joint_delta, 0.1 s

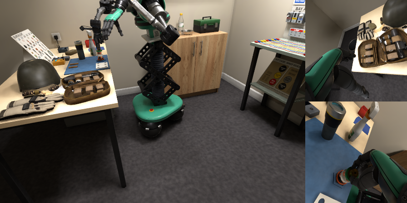R joints 101 2 -108 81 87 -109 165, 460 -5 868, 0 1 -100, 4 -100 -1, 19, tips 15 29 124, 23 62 125, 6 64 125, -11 42 56, -22 41 51. L joints -13 54 57 133 54 -105 34, 346 478 1031, 0 1 -100, -85 -53 -1, 96, tips 15 12 123, 21 -106 124, 4 -106 125, -12 -107 122, -28 -104 102. Torso joints 231. Base. Camera 388 1541 1207, -19 -84 -51, -97 25 -5

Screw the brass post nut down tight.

R498495502484515495521502t500499500i500502500m500501500r500500500l501500500 L501500501500501499500500 B500500500
